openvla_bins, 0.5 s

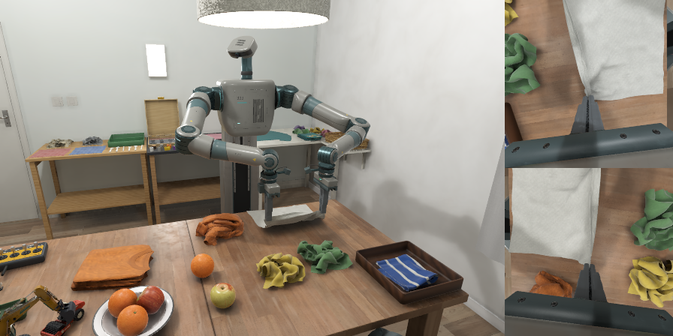R 68 210 1309, 0 94 33, 30 31 -90, 2. L 319 190 1403, -1 95 32, -29 -31 91, 2. Base. Camera 712, 0 -95 -32

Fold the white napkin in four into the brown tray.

135 160 113 128 128 128 0 135 156 113 128 128 128 0 128 128 128
